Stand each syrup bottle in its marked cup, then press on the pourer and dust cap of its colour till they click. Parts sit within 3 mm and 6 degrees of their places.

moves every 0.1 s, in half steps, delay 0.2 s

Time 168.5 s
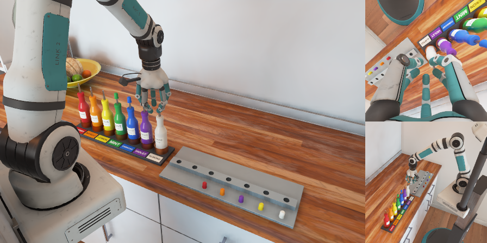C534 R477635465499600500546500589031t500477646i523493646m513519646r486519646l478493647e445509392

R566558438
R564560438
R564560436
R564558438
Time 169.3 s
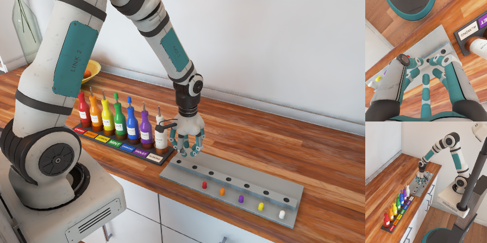C534 R506662438499600500546500589031t500477646i523493646m513519646r486519646l478493647e463516395

R548558453
R534548467
R516528482
R505508493
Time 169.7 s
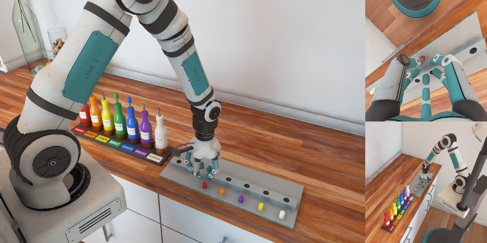C534 R517675427499600500546500589031t500477646i523493646m513519646r486519646l478493647e477523396

R500498498
hold
hold
hold
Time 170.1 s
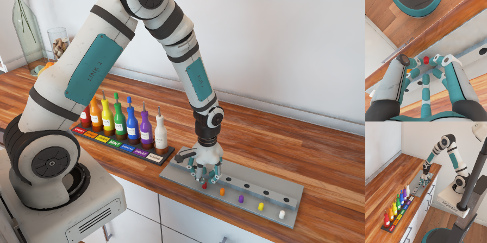C534 R519678426500600500546500589031t500477646i523493646m513519646r486519646l478493647e480526396

hold
R498500500
hold
R500498498
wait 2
R499514496
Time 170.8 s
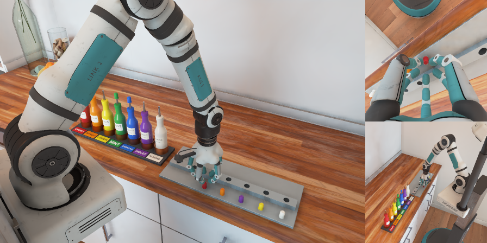C534 R519678426500600500546500589031t500477646i523493646m513519646r486519646l478493647e480526396

R499528496t500501500i499500500m500499500r501499500l502501500
R500534498t500505500i495501500m498496500r503496500l505502500
R500532498t500508500i492502500m496494500r505493500l508503500
R499526496t500510500i490503500m494492500r506491500l510503500
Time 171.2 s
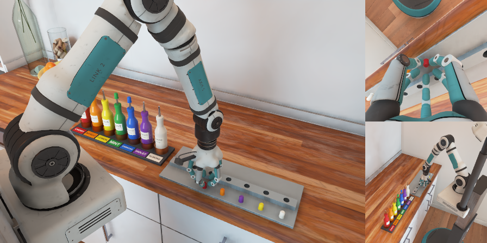C534 R519682426500600500546500589030t500477646i522493646m513519646r486518646l479493647e481528397

R499518496t500505500i495502500r503496500l506502500
R500508498t500505500i495502500m497496500r503495500l505502499
Rt500503499i496501498m498497498r503496498l505502498
Rt500510494i486504492m492489492r509488491l514504491
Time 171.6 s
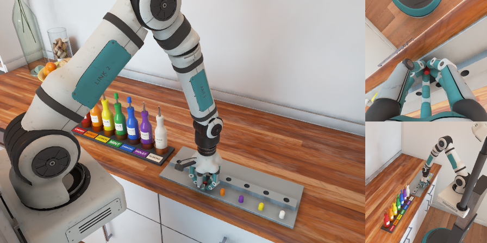C534 R519687426500600500546500589013t500486647i514495647m509512647r491512647l487496647e485532400

Rt500515490i479507485m487482485r514481484l521506485
R500496498r513482485
R498474500t500516490i478508484m487481485r513481484l520507485
R492448503t500516490i477508484m487481484r514481484l521507485
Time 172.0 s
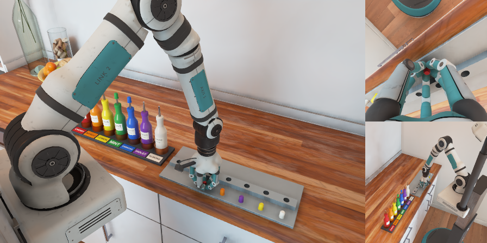C534 R519687426500600500546500589009t500488646i513496646m508511646r492510646l490497646e485532400

R476428514m487480484
R457422526i477508483
R439432541
R427444553
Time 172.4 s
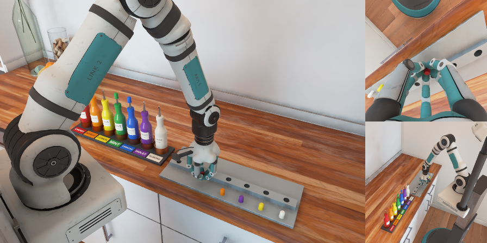C534 R515676429500600500546500589009t500488646i513496646m508511646r492510646l490497645e478525397

R421452558
R420454558
R419454556
R421454554
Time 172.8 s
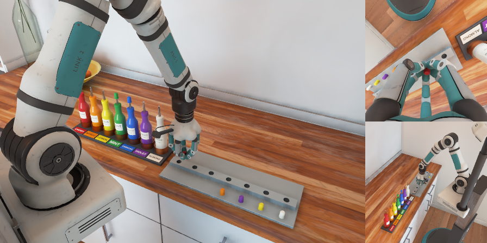C534 R499664441501600500546500589009t500488646i512496646m508511646r492510646l490497645e464517397

R421454556
R421454558t500516489r515481483
R419454556
R419454556
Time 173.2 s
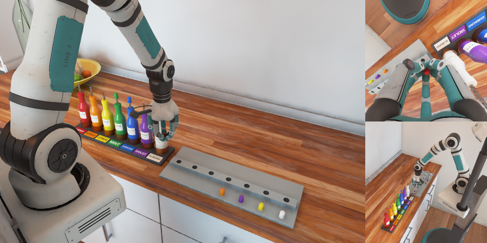C534 R482654454501600500546500589009t500488646i512496646m508511646r492510646l490497645e452513397

R419458556
R420460558l521506486
R420462558
R418464558
